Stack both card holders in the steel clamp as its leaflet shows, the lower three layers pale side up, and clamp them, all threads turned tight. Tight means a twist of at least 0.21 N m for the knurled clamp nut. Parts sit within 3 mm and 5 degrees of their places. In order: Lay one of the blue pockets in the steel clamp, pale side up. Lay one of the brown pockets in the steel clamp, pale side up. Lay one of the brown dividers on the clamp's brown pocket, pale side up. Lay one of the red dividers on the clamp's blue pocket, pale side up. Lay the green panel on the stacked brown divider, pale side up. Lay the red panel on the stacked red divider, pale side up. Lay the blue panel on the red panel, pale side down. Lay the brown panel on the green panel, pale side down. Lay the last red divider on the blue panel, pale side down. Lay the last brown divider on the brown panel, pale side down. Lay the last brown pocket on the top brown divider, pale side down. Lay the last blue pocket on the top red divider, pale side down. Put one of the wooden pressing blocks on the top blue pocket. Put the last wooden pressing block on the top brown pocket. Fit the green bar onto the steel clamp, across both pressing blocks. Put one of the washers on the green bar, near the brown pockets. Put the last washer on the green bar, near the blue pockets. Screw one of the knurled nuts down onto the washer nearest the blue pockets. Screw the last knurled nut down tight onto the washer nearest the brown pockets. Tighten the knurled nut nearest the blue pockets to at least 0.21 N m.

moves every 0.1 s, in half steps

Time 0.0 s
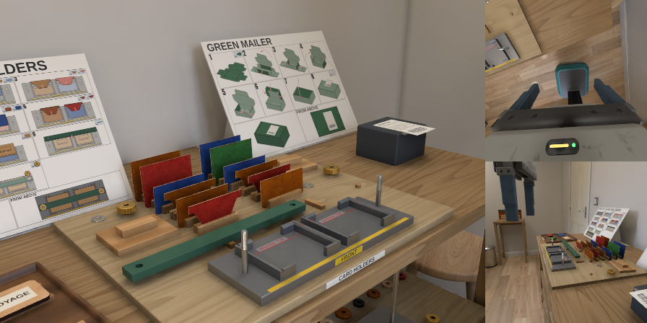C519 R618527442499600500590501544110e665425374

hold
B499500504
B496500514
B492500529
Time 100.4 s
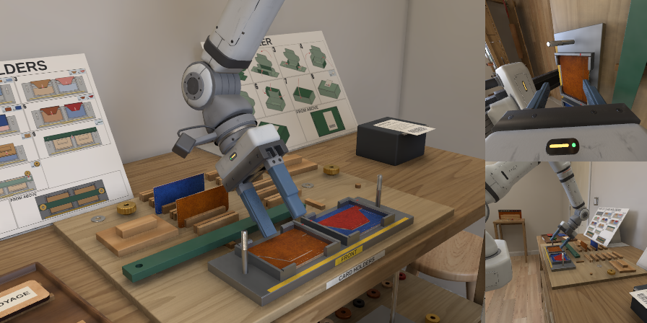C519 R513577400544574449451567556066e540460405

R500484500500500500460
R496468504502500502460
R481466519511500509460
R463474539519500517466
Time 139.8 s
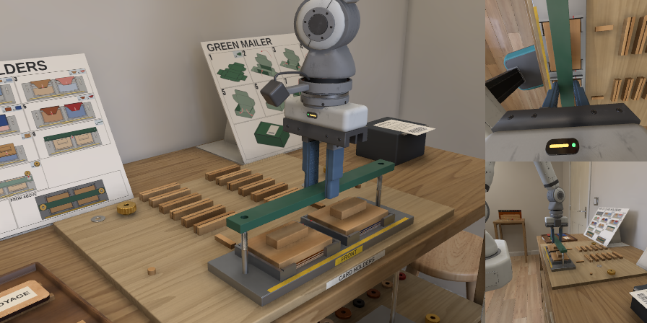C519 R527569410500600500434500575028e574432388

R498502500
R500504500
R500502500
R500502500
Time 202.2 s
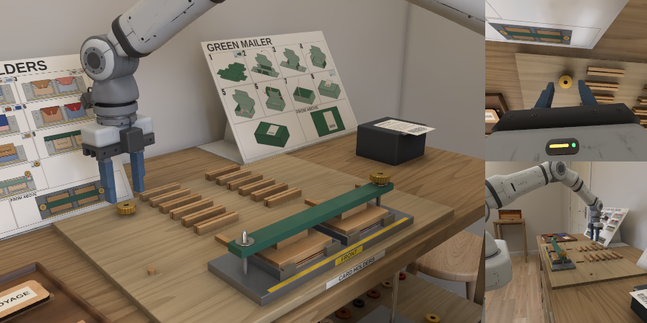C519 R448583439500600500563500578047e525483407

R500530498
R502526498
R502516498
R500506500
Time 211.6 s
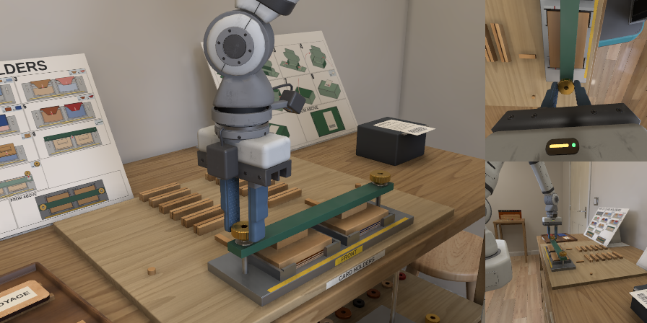C519 R500572386500600500567500425031e556440379

R500500500500620500500
R500500500500612500510
R500500500500570500509
R500500500500516500500
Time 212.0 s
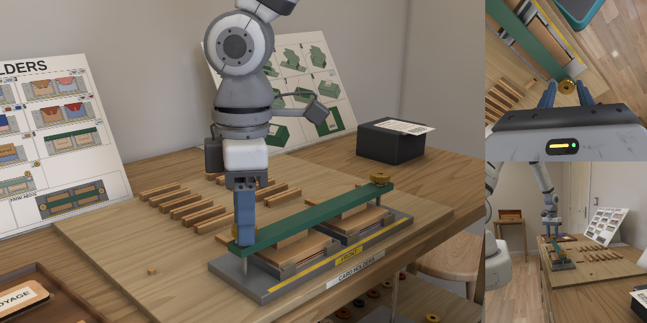C519 R500573386500600500509500400041e556440379

R500500500500452500500
R500500500500404500500
R500500500500384500500
R500498500500382500500
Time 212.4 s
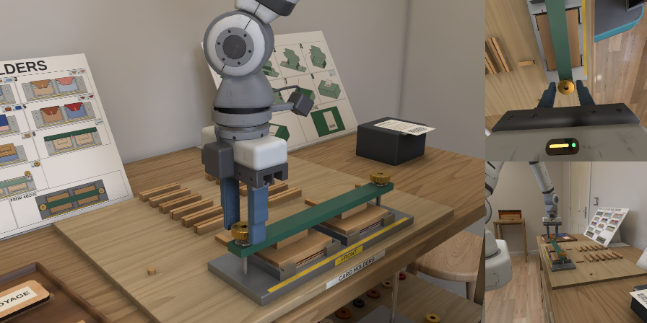C519 R500573386500600500571500429040e556440379

R500498500500380500500
R500500500500380500500
R500500500500380500500
R500500500500380500500
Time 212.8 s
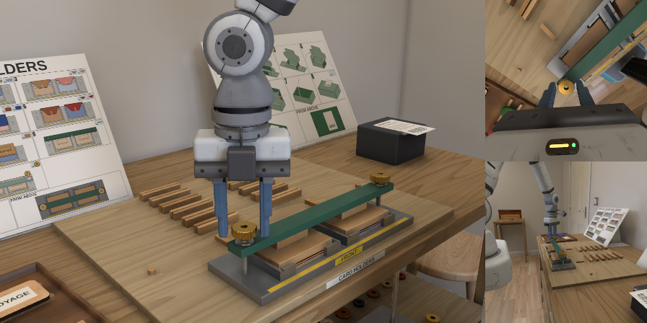C519 R500572386500600500599500511040e556440379

R500500500500380500500
R500500500500380500500
R500500500500380500500
R500498500500380500500
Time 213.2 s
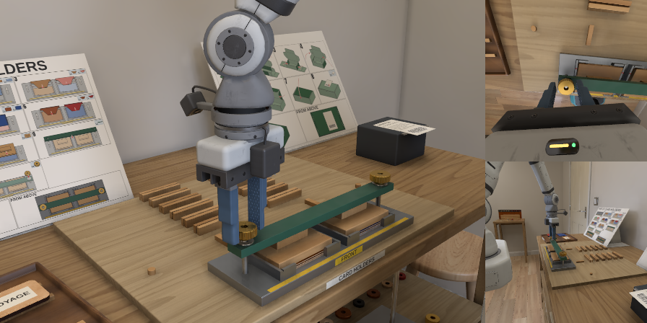C519 R500573386500600500553501585040e556440379

R500498500500380500500
R500500500500380500500
R502500500500382500500
R500500500500382500500
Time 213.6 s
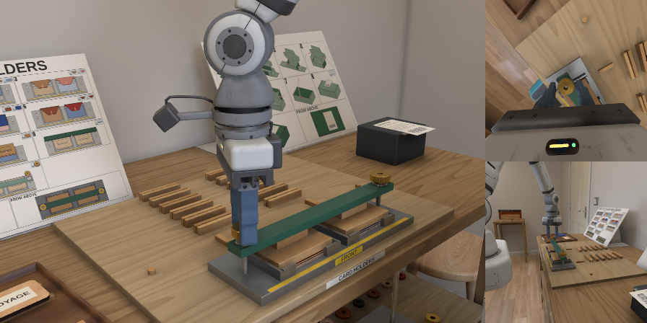C519 R500572386500600499467500595040e556440379

R500500500500380500500
R500500500500380500500
R500500500500380500500
R500500500500380500500
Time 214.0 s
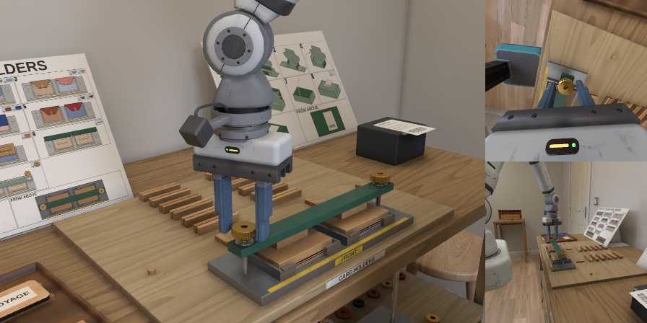C519 R500573386500600499406500533040e556440379

R500500500500380500500
R500498500500380502500
R500498500500380502500
R502500500500380500500
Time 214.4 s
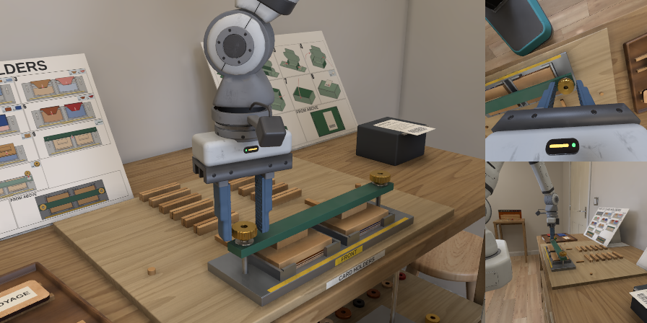C519 R500572386499600499415499447040e556440379

R500500500500380500500
R500500500500388500482
R500500500500430500500
hold
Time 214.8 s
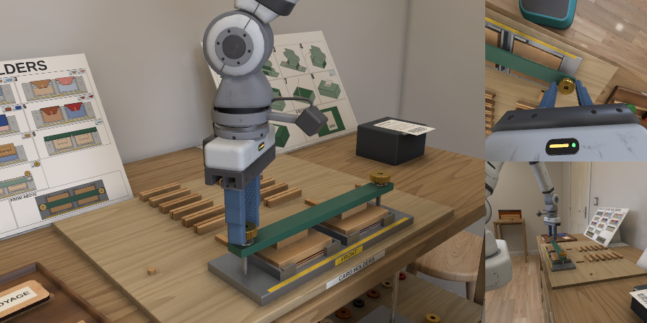C519 R500573386500600500465500406032e556440379

hold
hold
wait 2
R500498500500500500490
R500498500500528500500
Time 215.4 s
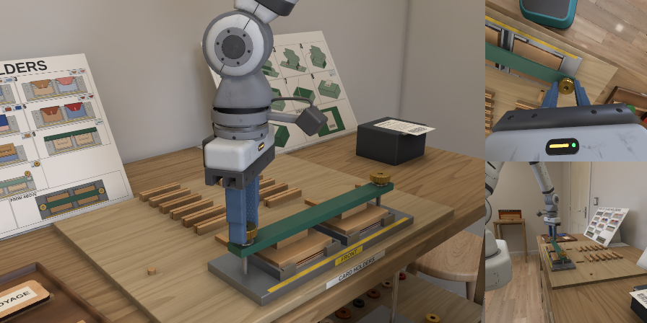C519 R500573386500600499462500407030e556440379

R500498500500574500500
R500498500500608500500
R500498500500618500500
R500498500500620500500
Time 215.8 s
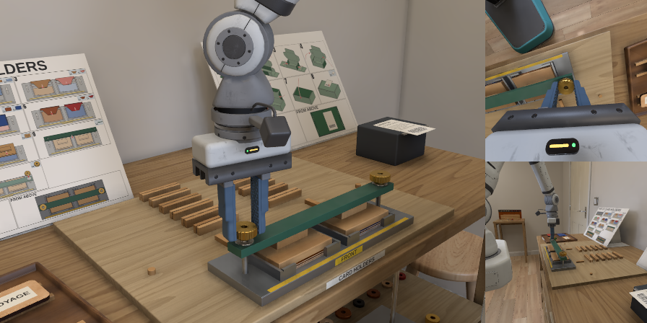C519 R500573386500600499408500461030e556440379

R500498500500620500500
R500498500500620500500
R500498500500620500500
R500498500500620500500
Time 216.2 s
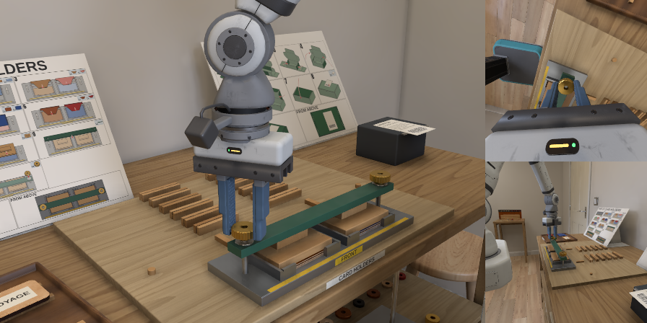C519 R500573386499600499412500548030e556440379

R500498500500620500500
R500498500500620500500
R500498500500620500500
R500498500500620500500
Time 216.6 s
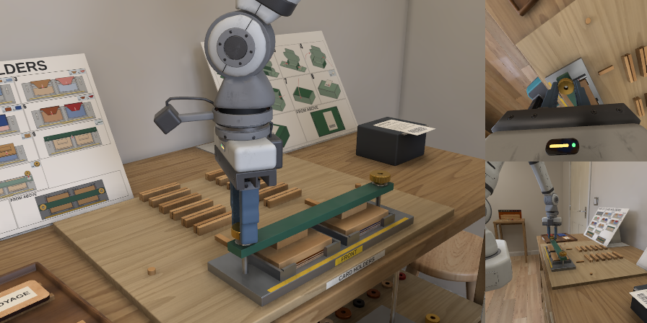C519 R500573386499600500483500599030e556440379

R500498500500620500500
R500498500500620500500
R500498500500620500500
R500498500500620500500
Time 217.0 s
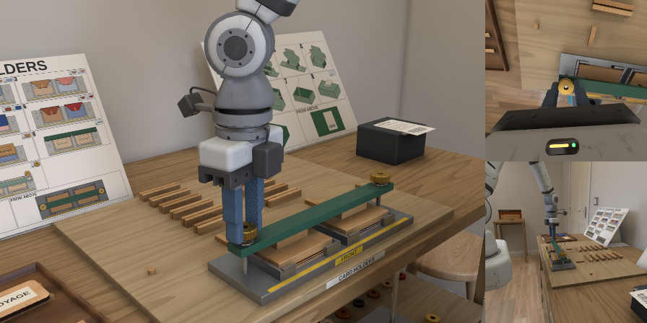C519 R500573386499600500566500575030e556440379

R500498500500620500500
R500498500500620500500
R500498500500620500500
R500498500500620500500
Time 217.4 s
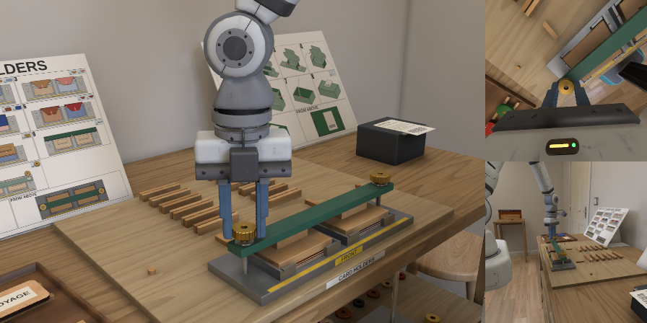C519 R500573386500600500600500495030e556440378

R500498500500620500500
R500498500500620500500
R500498500500620500500
R500498500500620500500
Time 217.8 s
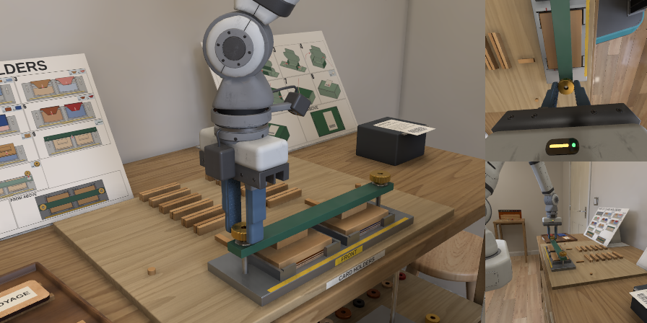C519 R500573386500600500558500419030e556440379

R500498500500620500500
R500498500500592500510
R500498500500544500500
R500498500500484500500
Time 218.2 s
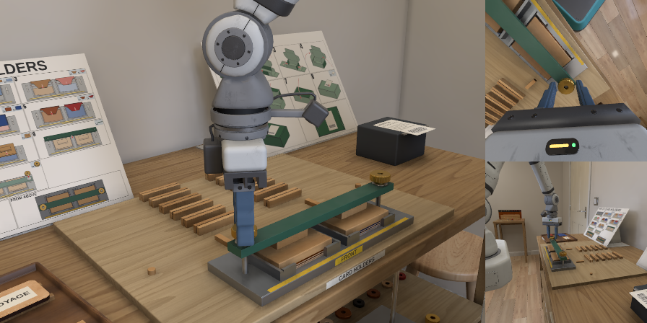C519 R500573386500600500511500401040e556440379

R500500500500426500500
R500500500500392500500
R502500500500382500500
R502500500500380500500
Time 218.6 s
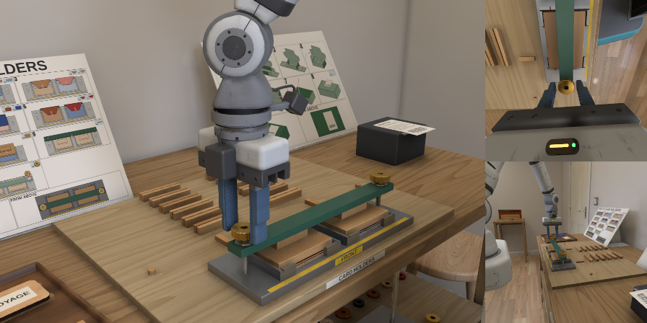C519 R500573386500600500578500437040e556440379

R500500500500380500500
R500500500500380500500
R500500500498380500500
R500500500500380500500
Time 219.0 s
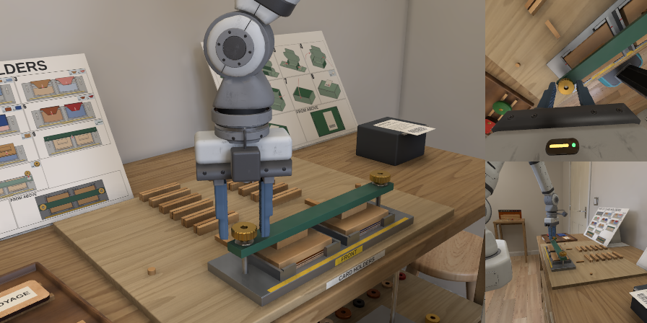C519 R500573386500600499598501522040e556440379

R500500500500380500500
R500500500500380500500
R500498500500382500500
R500498500500382500500
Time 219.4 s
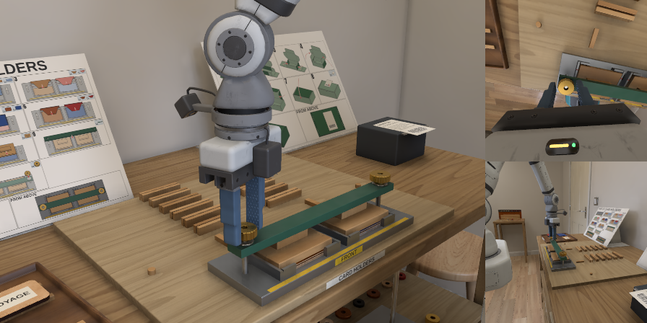C519 R500573386499600500544501590040e556440379

R500500500500380500500
R500500500500380500500
R500500500500380500500
R500500500500380500500
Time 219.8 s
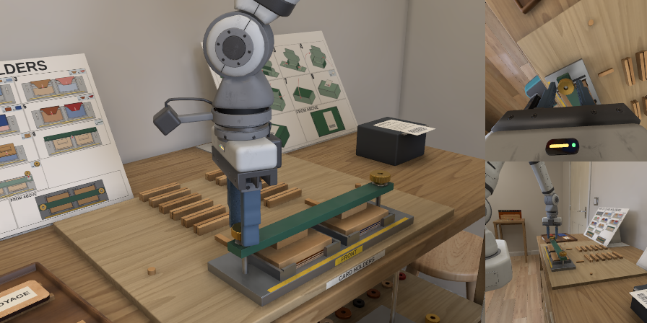C519 R500573386500600499457500590040e556440379

R502500500500380500500
R500500500500380500500
R500498500500380500500
R500498500500380500500
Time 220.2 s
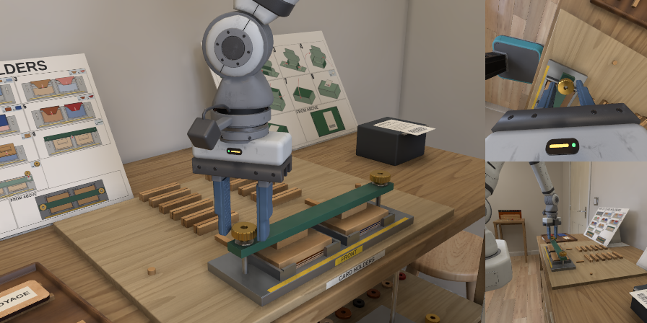C519 R500573386500600499403500522040e556440379

R500500500500380502500
R500500500500380502500
R500500500500380500500
R500500500500380500500
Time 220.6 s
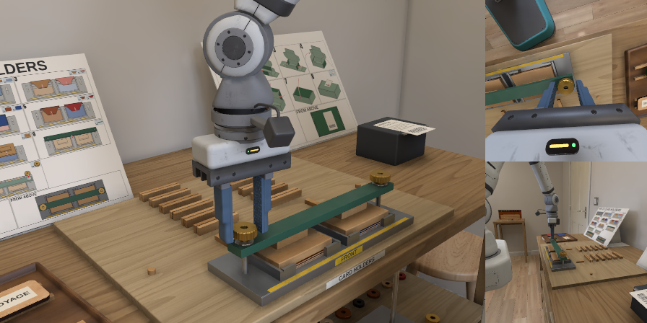C519 R500573386500600499422500437040e556440379

R500500500500382500500
R502498500500408500482
R500498500500456500500
R500500500
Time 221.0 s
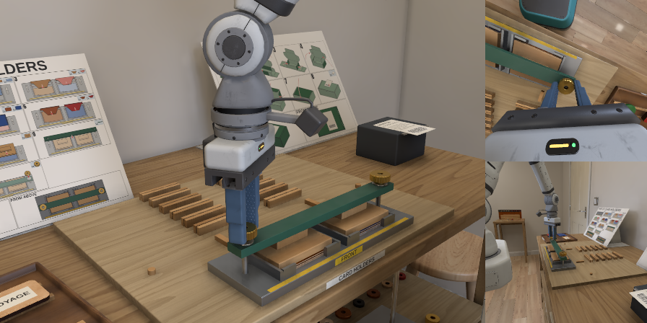C519 R500573386500600500464500407031e556440379

hold
R500500500500500500500
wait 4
R500500500500550500500
R500500500500600500500
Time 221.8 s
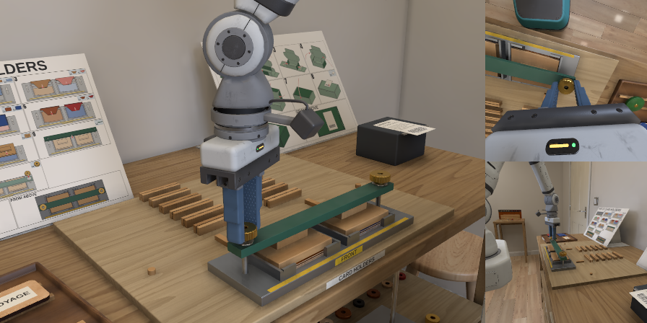C519 R500573386500600500442500419030e556440379

R500500500500618500500
R500500500500620500500
R500500500500620500500
R500500500500620500500
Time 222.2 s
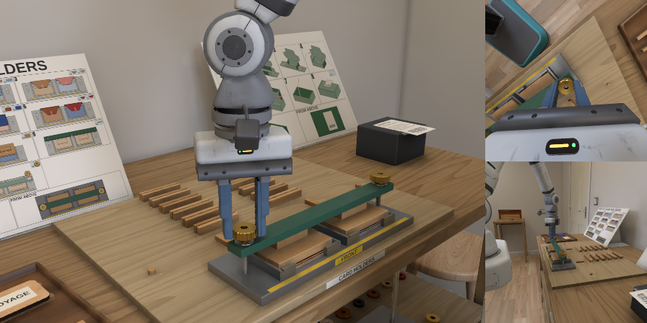C519 R500573386500600499400500494030e556440379

R500500500500620500500
R500500500500620500500
R500500500500620500500
R500500500500620500500
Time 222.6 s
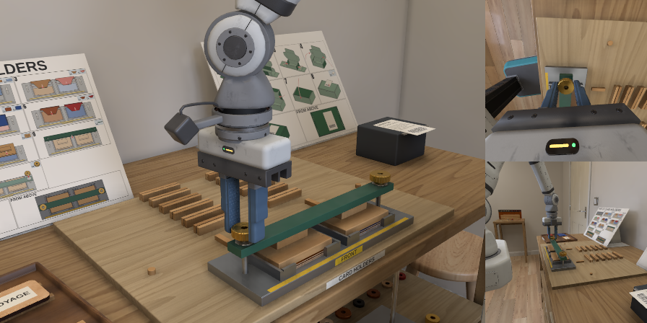C519 R500573386499600499433500575030e556440379

R500500500500620500500
R500500500500620500500
R500500500500620500500
R500500500500620500500
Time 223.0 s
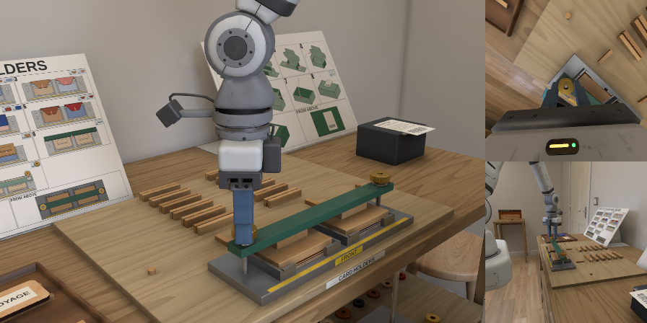C519 R500573386499600500517500599030e556440379

R500500500500620500500
R500500500500620500500
R500500500500620500500
R500500500500620500500
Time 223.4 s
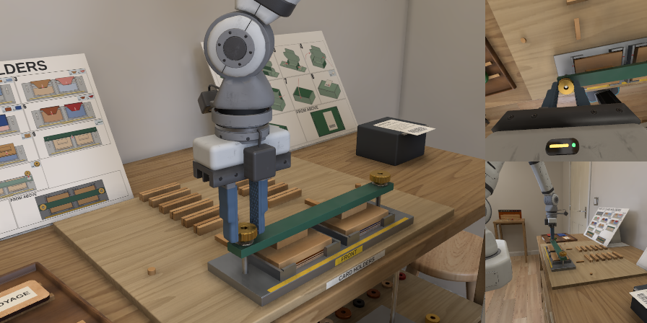C519 R500573386500600500588500548029e556440379

R500500500500620500490
R500500500500620500500
R500500500500620500500
R500500500500620500500
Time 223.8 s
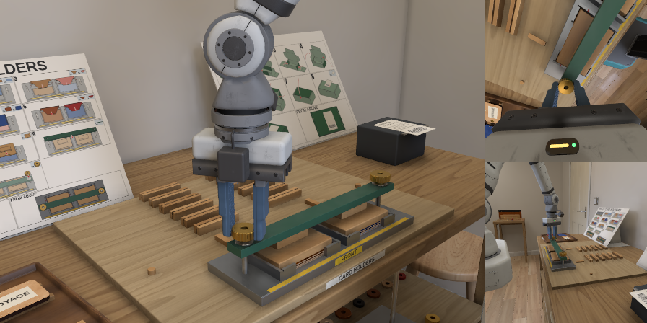C519 R500573386500600500592500462029e556440379

R500500500500620500500
R500500500500620500500
R500500500500620500500
R500500500500610500511
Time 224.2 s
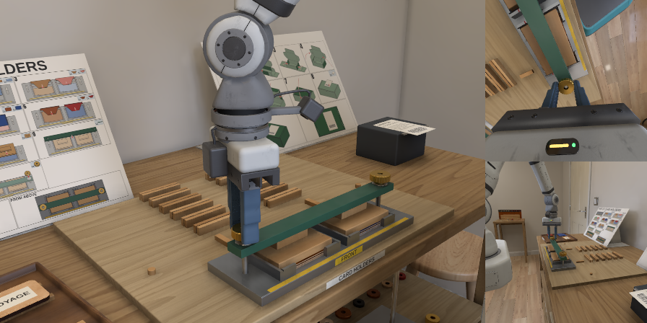C519 R500573386500600500528500404029e556440379

R500500500500568500500
R500500500500516500500
R500500500500454500500
R500500500500406500500
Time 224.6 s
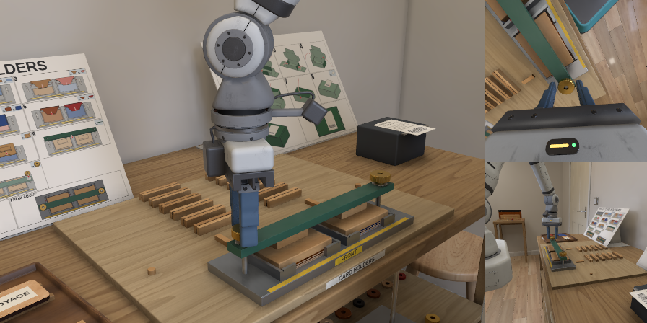C519 R500573386500600500533500406040e556440379

R500500500500384500500
R500500500500380500500
R500500500500380500500
R500500500500380500500
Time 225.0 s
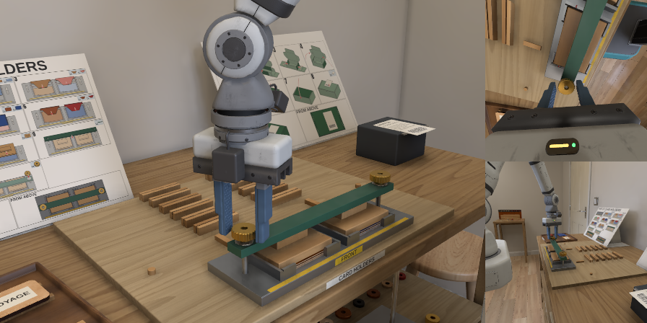C519 R500573386500600500594500467040e556440379

R500500500500380500500
R502498500500380500500
R502498500500380500500
R500500500500380500500
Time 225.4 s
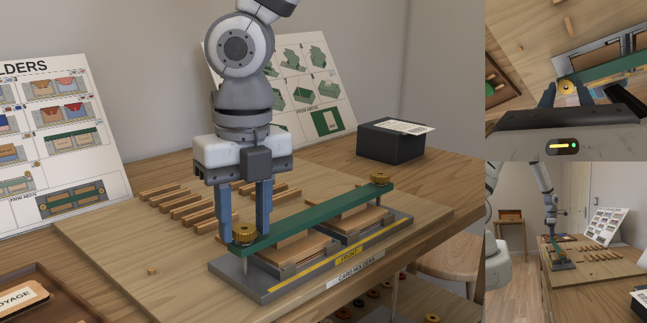C519 R500573386499600500585501553040e556440379

R500500500500380500500
R500500500500380500500
R500500500500382500500
R500500500500382498500
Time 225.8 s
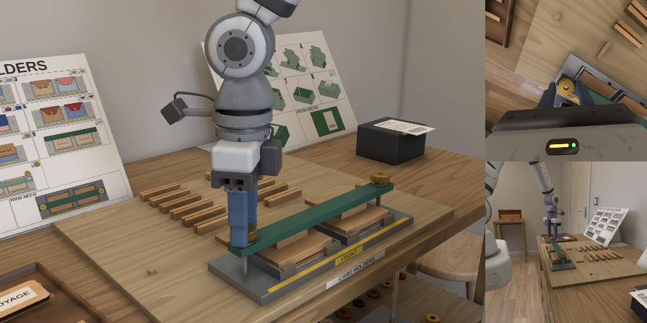C519 R500573386499600500512500599040e556440379

R500500500500380498500
R500500500500380500500
R500498500500380502500
R500498500500380500500
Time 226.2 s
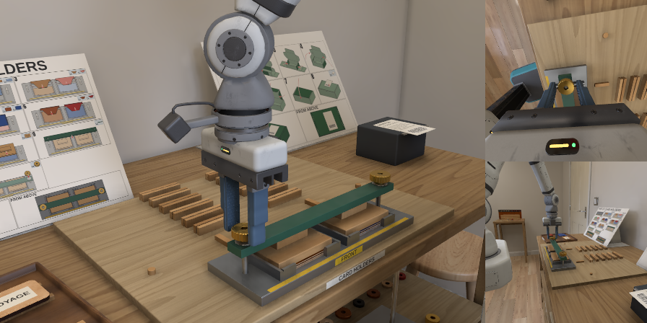C519 R500573386499600500429500571040e556440379

R500500500500380500500
R500500500500380500500
R500500500500380500500
R500500500500380500500
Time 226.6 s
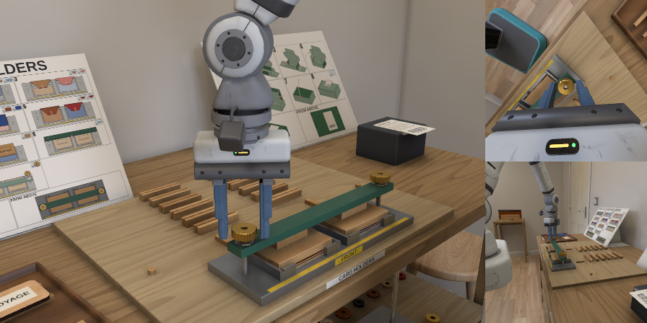C519 R500573386500600500400500500040e556440379

R500500500500380500500
R500500500500380502500
R500498500500380502500
R502498500500390500482
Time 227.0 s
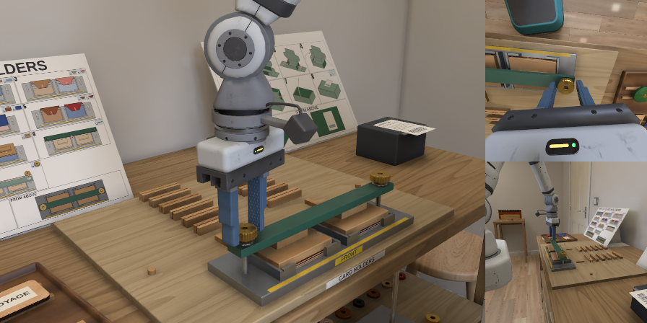C519 R500573386499600500446499416040e556440379

R502500500500432500500
R500500500500476500500
hold
hold
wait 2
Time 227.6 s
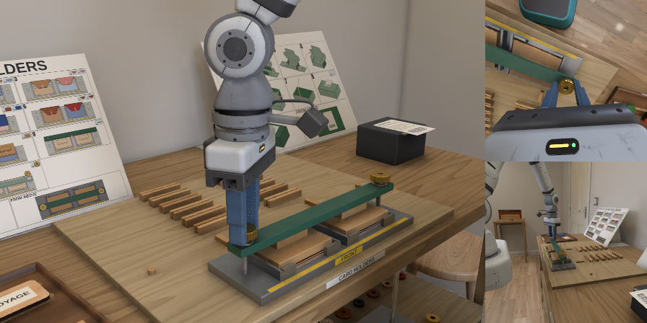C519 R500573386500600500464500407031e556440379

R500500500500550500500
R500500500500600500500
R500500500500618500500
R500500500500618500500
